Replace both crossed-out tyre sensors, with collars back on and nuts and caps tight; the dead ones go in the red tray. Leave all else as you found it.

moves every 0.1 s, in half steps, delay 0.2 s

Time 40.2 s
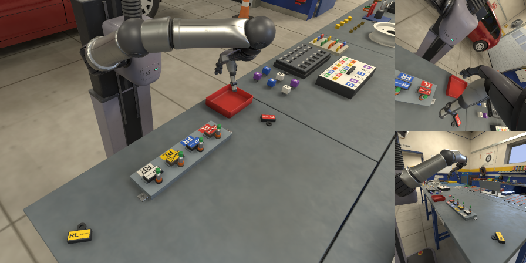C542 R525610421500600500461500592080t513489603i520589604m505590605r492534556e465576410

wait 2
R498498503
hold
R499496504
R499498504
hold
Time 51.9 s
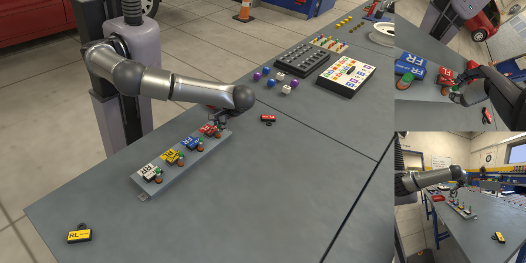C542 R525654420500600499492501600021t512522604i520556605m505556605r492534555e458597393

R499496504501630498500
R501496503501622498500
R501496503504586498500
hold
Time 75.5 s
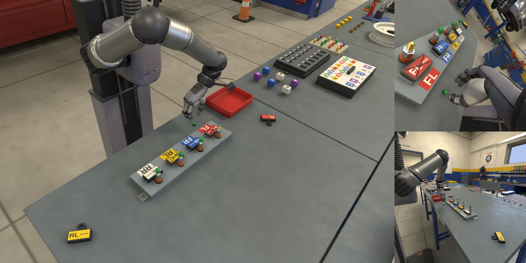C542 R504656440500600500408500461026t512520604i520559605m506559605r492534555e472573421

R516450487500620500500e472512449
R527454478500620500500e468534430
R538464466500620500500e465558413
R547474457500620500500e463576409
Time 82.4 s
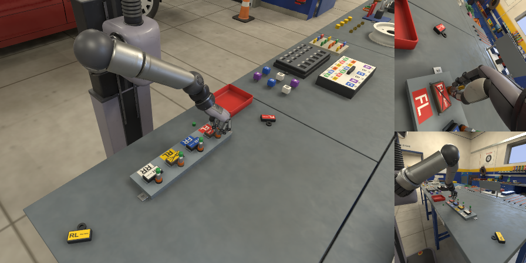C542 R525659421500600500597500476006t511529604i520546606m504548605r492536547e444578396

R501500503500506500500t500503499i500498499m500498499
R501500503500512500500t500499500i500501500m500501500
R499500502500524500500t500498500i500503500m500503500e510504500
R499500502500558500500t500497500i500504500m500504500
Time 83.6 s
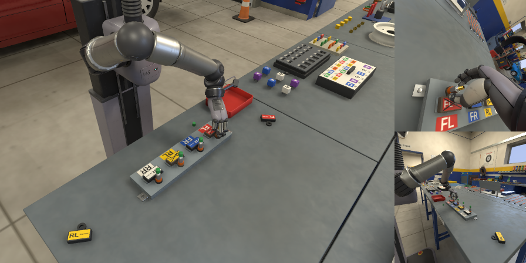C542 R525659420500600500489500401024t512521604i520558605m505557605r492534554e468579410

R498498503499634502500
R499500502499634502500
R499500502500634500500e530540516
R499500502498634499500
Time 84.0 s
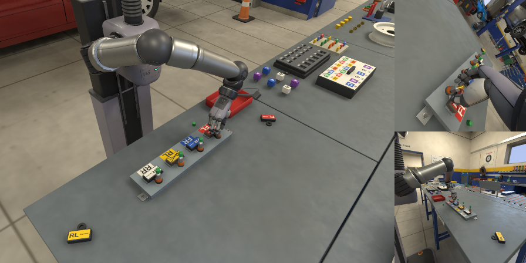C542 R525659421500600500427500432024t512521604i520558605m505557605r492534555e477586415

R501498503498634499500
R499498502500634500500
R500498500500634500500
R500498500500634500500
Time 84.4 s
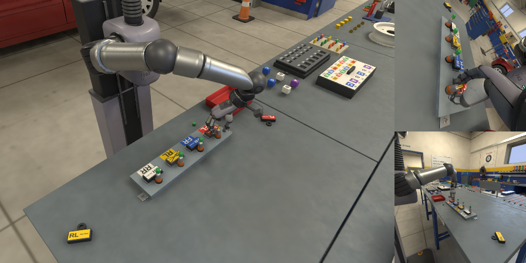C542 R525660421500600500401500517024t512521604i520558605m505557605r492534555e480593415

R499498502500634500500e449514433
R499498502500634500500e428528414
R497498501500634500500e408530408
R497498501500634500500e395528413
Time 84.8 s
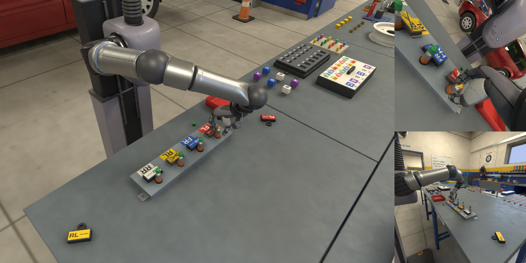C542 R525660421500600500436501577024t512521604i520558605m505557605r492534555e472596404

R499496502500636500500
R501496503500636500500
R501496503502636501500
R499496504501634498500
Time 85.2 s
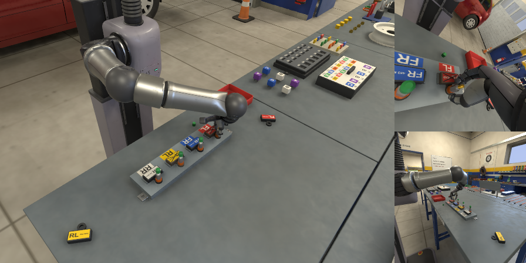C542 R525660420500600499513501599024t512521604i520558605m505557605r492534555e454597391

R499496504501628498500
R499496504502590497500
hold
hold
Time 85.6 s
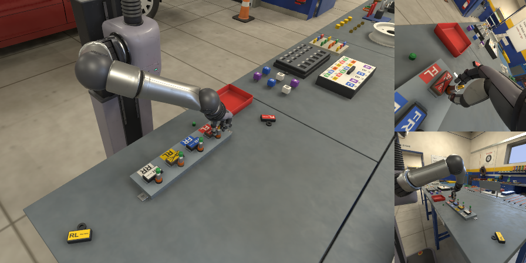C542 R525659421499600499577501564024t512521604i520558605m505557605r492534555e442585392

hold
hold
Rt500503500i500496500m500496500
R501498503500498500500t500504500i500495500
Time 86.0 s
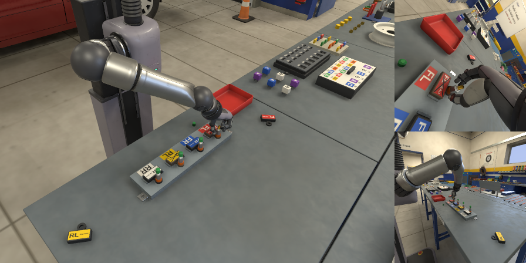C542 R525659421500600500581500559024t512521604i520558605m505557605r492534555e442583392

Ri500495500m500496500
R502500501500496500500t500503500i500495500m500496500
R502500501500496500500t500503500i500495500m500496500
R501500503500494500500t500503500i500494500m500496500
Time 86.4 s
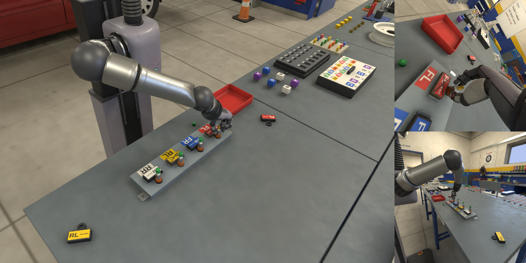C542 R525659421500600500580500560014t512525604i520551606m505552605r492534555e442584392

R501498503500492500500t500503500i500494500m500495500
R501498503500484500500t500499500i500499499m500495500
R501500503499448502500i500500499m500495500
R499500502499408502500t500502500i500497499m500500499
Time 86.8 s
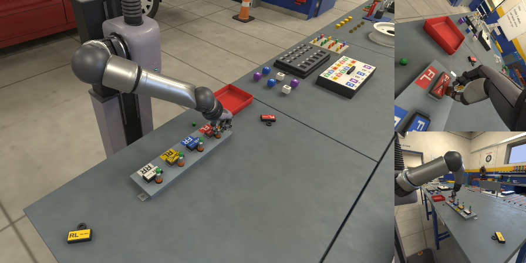C542 R525659421500600500575500566010t512525605i520548606m505547605r492534555e442586391

R500500500500378500500t501508498i499494499m500500499r500500499
R500500500503368499500t501512497i499492498m500499499r500500497
R501498503503364499500t501513496i498491497m500497498
R501498503500364500500t501511497m500496498
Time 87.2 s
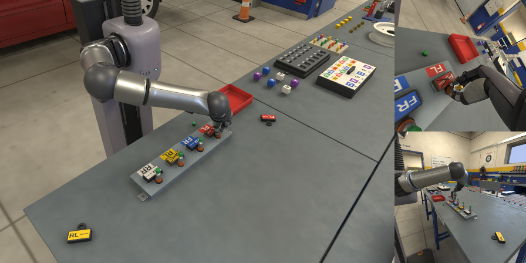C542 R525659420500600500514500599008t513527604i521548606m505547605r492534554e451598390

R501498503500364500500i497491497r500500498
R499498502500364500500r500500498
R499498502500364500500t500510497r500500498
R499498502499364502500
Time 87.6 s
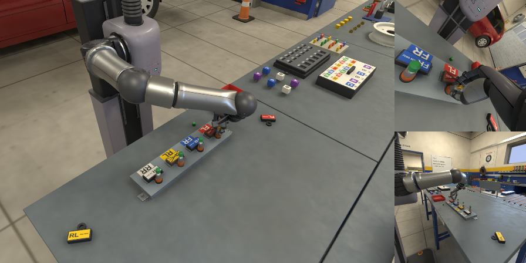C542 R525659421500600500437500577007t513527604i520548606m505547605r492534551e468603399

R499498502499364502500i498491497r500500498e552468565
R499498502499366502500e536442564
R500498500500366500500t500509497m500497499r500500498e523424559
R500498500500366500500t500508498r500501498e507426546
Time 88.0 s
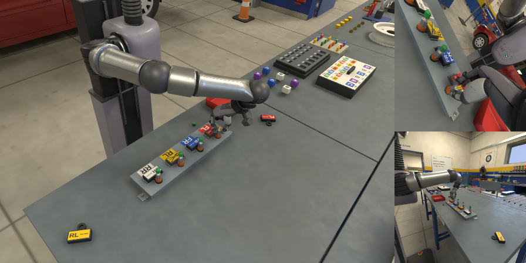C542 R525659421500600500400500507007t513527604i521548606m505547604r492534549e478599411

R500500500500364500500t500509498
R500500500500364500500t500510497i498490497m500496499
R500500500500364500500r500501499
R500500500500364500500
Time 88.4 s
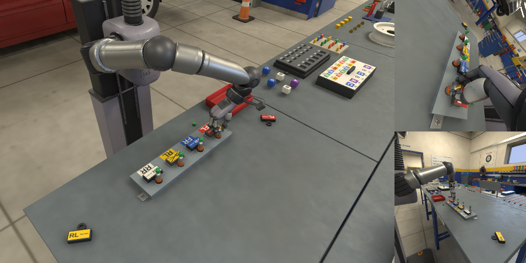C542 R525659421500600500421500439007t513527604i521548606m505546605r492535547e478587416

R501500503500366500500
R501500503500366500500
R501500503500366500500
R501500503499364502500
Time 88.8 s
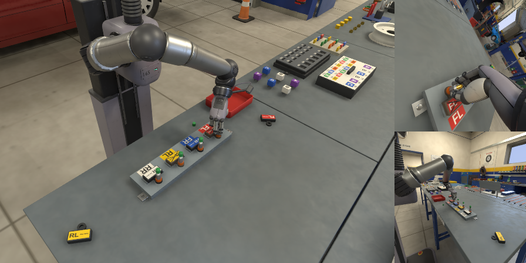C542 R525659420500600500501500400007t512527604i521547606m505546605r492536547e469579412

R501500503500364500500
R501500503500364500500
R499500504500366500500
R499500504500372500500
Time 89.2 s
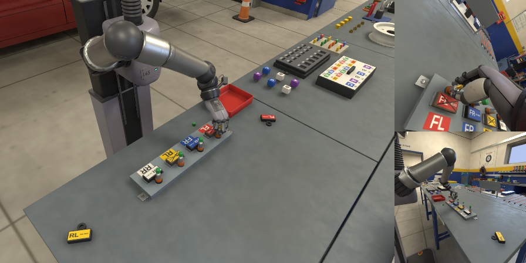C542 R525659420500600500567500425007t512527604i521547606m505546605r492536547e455576402

R501498503500410500500
hold
Rt501509498m500497499
Rt501507498i497493497m500498499
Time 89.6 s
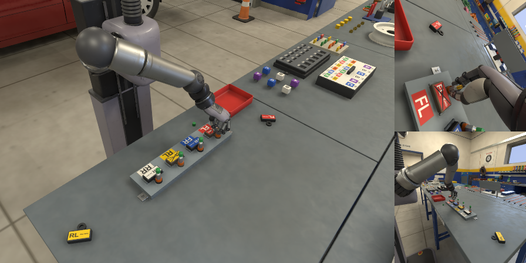C542 R525659420500600500597500475007t512527604i521547606m505546605r492536547e444577396

R501500503500500500500
hold
Rm500499499
hold
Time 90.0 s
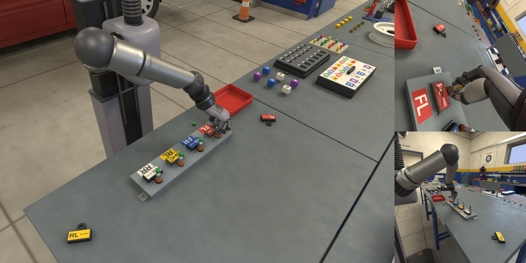C542 R525659420500600500597500476008t512526604i520548606m505546605r492536547e444577396

hold
R501500503500502500500t501504499i499496499m500499500
R501500503500504500500t500499500i500499500m500499500
R501500503500510500500t500498500i500501500m500501500
R501500503500522500500t500497500i500503500m500503500
R501500503500560500500t500496500i500504499m500505500
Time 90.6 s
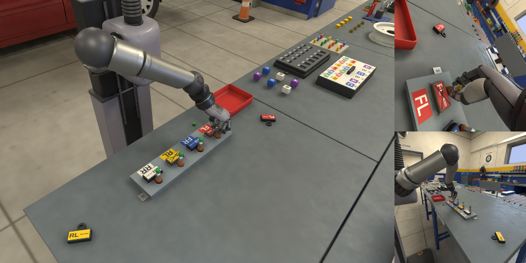C542 R525659421500600500597500475009t512525604i520548607m505546605r492536547e444577396

R501498503500596500500t500493500i500511499m500511500r500499502e561494532
R501498503498622499500t501497500i500508499r500499504
R502498501498632499500t501500500r500498505
R502498501498636499500i500501500r500499505
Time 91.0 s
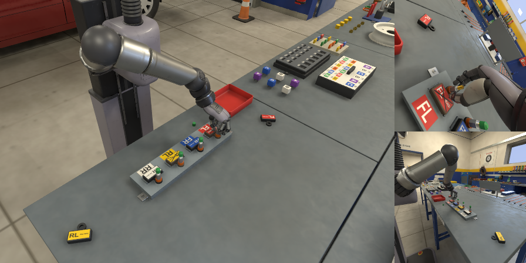C542 R525659421499600501573501432024t512519605i520557605m505556605r492535548e453576401

R499498502497636501500r500499505
R499498502499634502500
R499498502499634502500
R501498503500634500500
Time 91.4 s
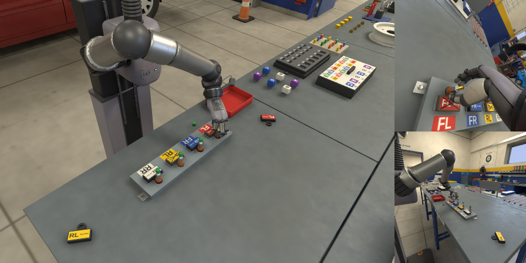C542 R525659420500600500510500400024t513521604i520558605m505558605r492534554e468578411

R501500503498634499500
R499500502497634501500
R499500502499634502500
R499498502500634500500
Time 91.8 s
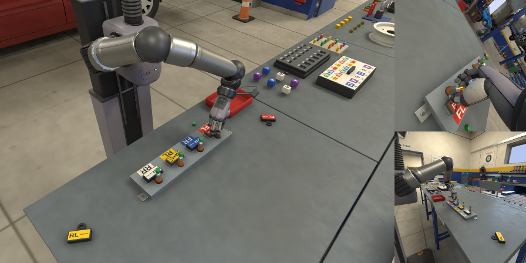C542 R525659421500600500434500425024t513521604i520558605m505558605r492533555e477586416

R499498502500634500500
R499498502500634500500
R499500502500634500500
R500498500500634500500
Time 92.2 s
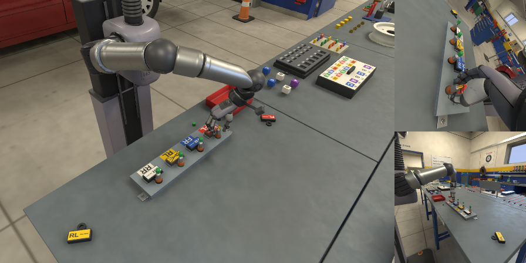C542 R525659421500600500400500497024t513521604i520558605m505558605r492533555e480593414

R497498501500634500500e449514433
R497498501499634502500e427524419
R499498502499634502500e410532412
R499496502500634500500e401522418
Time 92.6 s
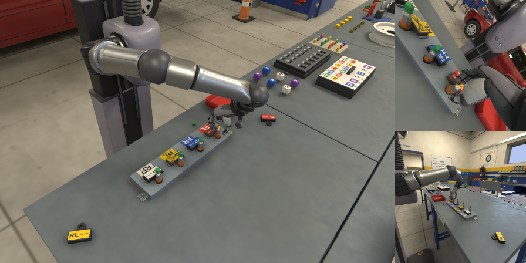C542 R525660421500600500436500577024t513521604i520558605m505558605r492533555e472596404

R499496502500636500500
R498496503500636500500
R499498504500636500500
R499498504501634498500
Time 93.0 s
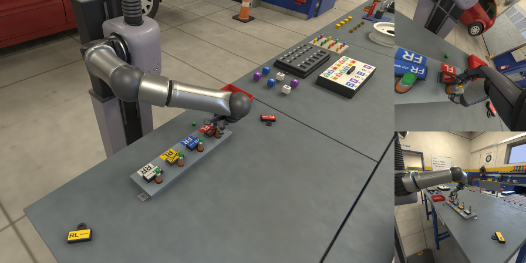C542 R525659420500600499503501600024t513521604i520558605m505558605r492533555e454597392

R501498503502628497500
R501496503502590497500
hold
hold
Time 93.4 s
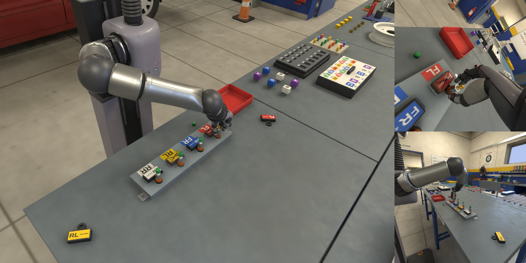C542 R525659421500600499577500564024t513521604i520558605m505558605r492533555e442585392

hold
R502498501500500500500
Rt500504500i500495500m500497501
Rt500505500m500496500
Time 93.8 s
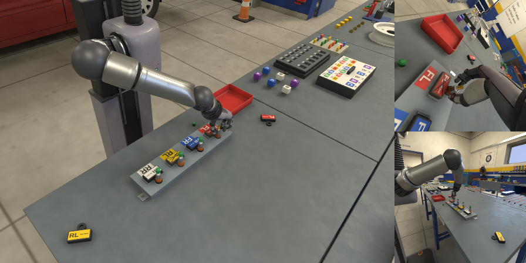C542 R525659421500600500581500559024t513521604i520558605m505558605r492533555e442583392

R501500503500498500500t500505500i500494500m500495500
R501500503500496500500t500504500i500494500m500495500
Rt500504500i500494500m500495500
R500500500500496500500t500504500i500494500m500495500
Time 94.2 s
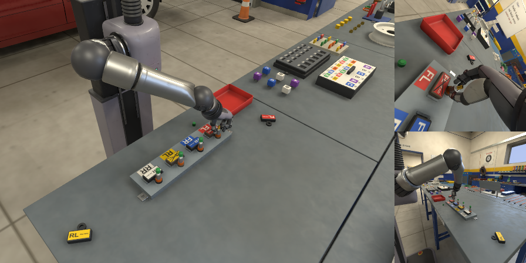C542 R525659421500600500580500560013t513526605i520552606m505553605r492533555e442583392

R499500502500494500500t500499500i500499500m500495500
R499500502500492500500t500499500m500495500
R501500503499484502500t500506498i499496498m500499499
R501498503499448502500t501512497i499494498m500499498r500501498
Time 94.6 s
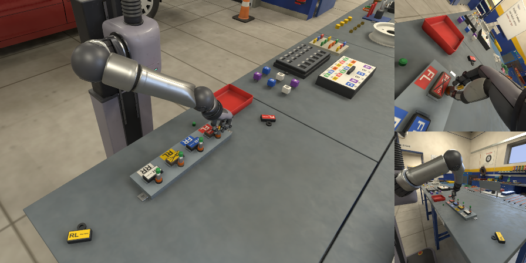C542 R525659421500600500578500563010t513526605i521549606m505548606r492533555e442585391

R502500501499408502500r500500497
R502498501500380500500m500498499
R502498501503368499500i498494498m500496498r500500498
R501498503503364499500i498493498m500495498r500500498
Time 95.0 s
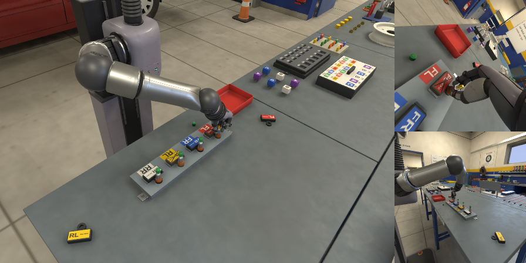C542 R525659420499600499552501586007t513529604i521549606m505549605r492534553e448594390

R499498504502364501500t500510497i498492498r500500498
R499498504500364500500r500500498
R501498503500364500500i498492497r500500498
R501498503500364500500t500511496r500500498
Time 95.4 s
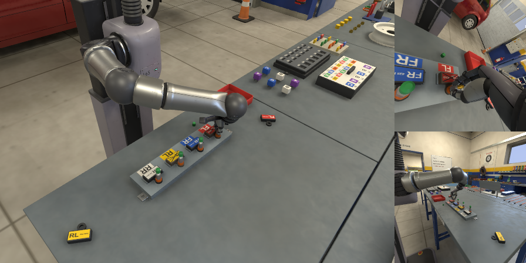C542 R525659420500600500473500596007t513529604i521548606m505549605r492534551e464602397

R499498502497364501500r500501498
R499498502497364501500e554472563
R501498503497364501500e535440565
R501498503498364499500e524418565
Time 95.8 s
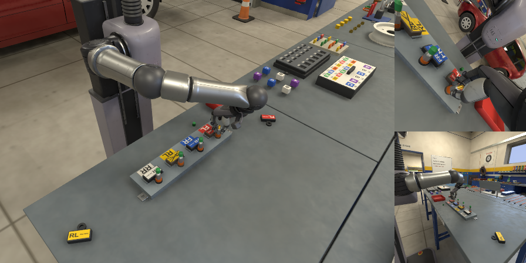C542 R525659421500600501411500546006t513529604i521548606m505549605r492534548e476601407

R500498500500364500500m500495498r500501499e508420552
R498498499499364502500
R498498499499364502500
R498498499500364500500
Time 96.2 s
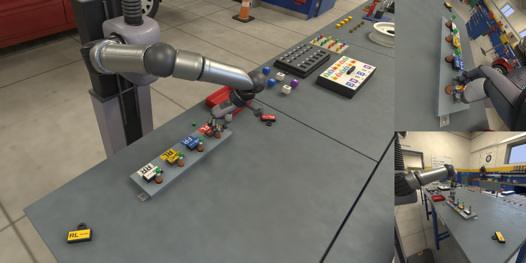C542 R525659421500600500406500466007t513529604i521548606m505549605r492535547e479589417

R500498500500364500500
R500498500500366500500
R501498503500366500500
R501498503500366500500
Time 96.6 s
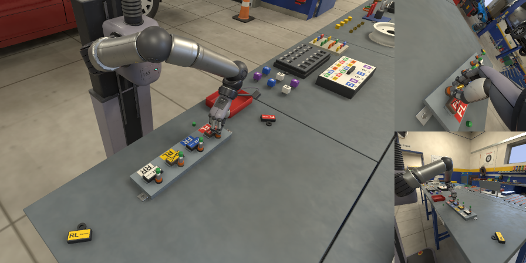C542 R525659420500600500461500408006t512529604i521548606m505549605r492536547e472580414

R499500502500364500500
R499500502500364500500
R499500502500364500500t502510497
R501500503500366500500
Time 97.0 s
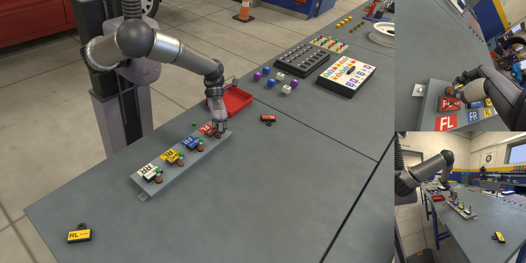C542 R525659420500600500541500409006t512529604i521548606m505549605r492536547e459575405

R501498503500372500500
R501498503501410498500
hold
hold
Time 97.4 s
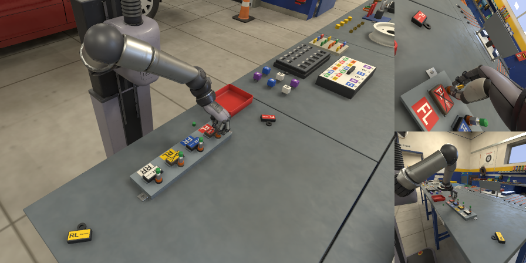C542 R525659420499600500594501465007t513529604i521548606m505549605r492536547e445576397

R501498503500498500500
hold
Rt501508498i498495498m500496498
R501500503500502500500t500503499i499498499m500499499
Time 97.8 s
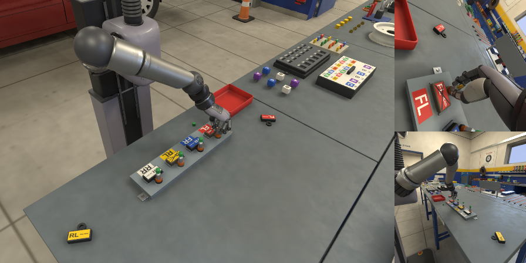C542 R525659421500600500597500476007t513529604i521548606m505549605r492536547e444577397

R501500503500504500500t500499500i500501500m500501500
R501500503500510500500t500498500i500502500m500502500
R502498501499524502500t500497500i500503500m500504500
R502500501499560502500t500496500i500504500m500505500
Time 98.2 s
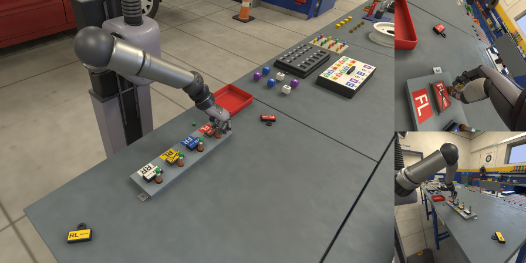C542 R525659421500600500597500475009t512527604i521549606m505550605r492536547e444577397

R502500501499596502500t500493500i500509500m500507500r500499504e562492533
R501498503498622499500t500496500i499507500m500505500r500498505
R501498503498632499500r500498505
R501498503498634499500i499501500r500499505
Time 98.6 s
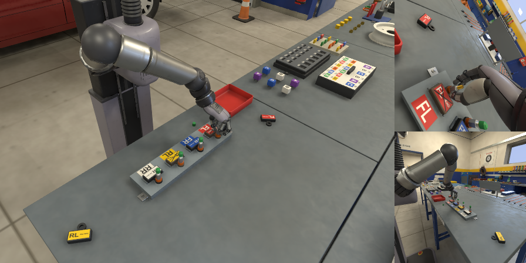C542 R525659420499600501580501439021t512522605i521555606m505556605r492535549e453575401

R501498503497634501500
R501498503497634501500
R499498502497636501500
R499500502500634500500r500500501
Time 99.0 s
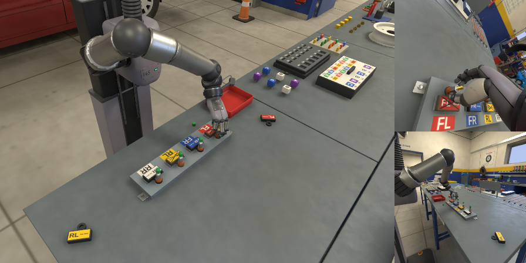C542 R525659420500600500500500400024t512521604i520558606m505558605r492533555e468577412

R499500502500634500500
R499500502500634500500
R499498502500634500500
R499498502500634500500
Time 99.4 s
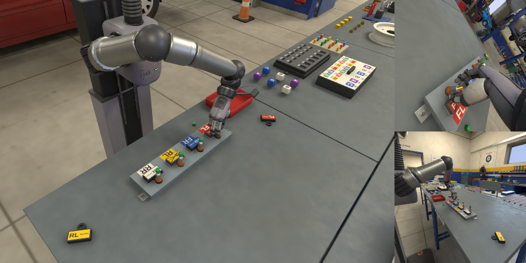C542 R525659421500600500434500425024t512521604i520558606m505558605r492533555e477585416

R499498502499634502500
R499498502499634502500
R499498502499634502500
R500498500498634499500
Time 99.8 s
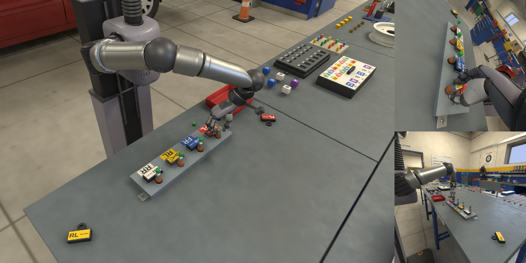C542 R525659421500600500400500507024t512521604i520558606m505558605r492533556e480593415

R499500502500634500500e447522429
R499498502500634500500e428530414
R497498501500636500500e406534407
R498496499500636500500
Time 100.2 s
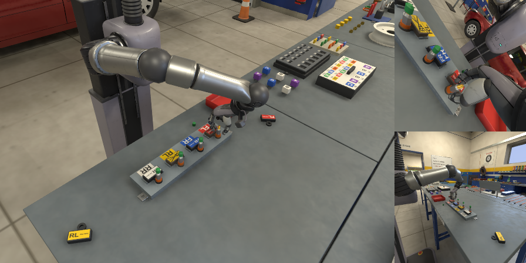C542 R525659421500600500429500570024t512521604i520558606m505558605r492533556e472597404

R499496502500636500500
R499496504500634500500
R499498504500634500500
R499498504501634498500
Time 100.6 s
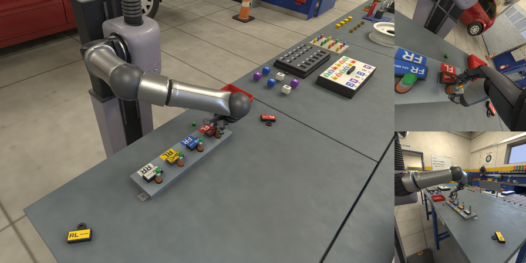C542 R525659420500600499503501600024t512521604i520558606m505558605r492533556e454596392

R501496503501628498500
R501496503504590498500
R501496503
R502498501501516498500
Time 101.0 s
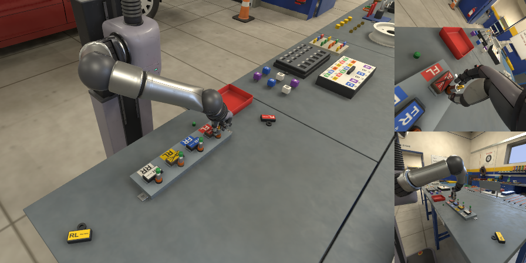C542 R525659421499600499573501569024t512521604i520558606m505558605r492533556e443583392

hold
hold
hold
hold
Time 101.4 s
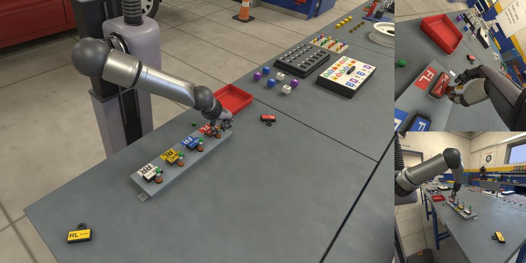C542 R525659420500600500581500559024t512521604i520558606m505558605r492533556e442582393

hold
R501500503
R502500504
hold
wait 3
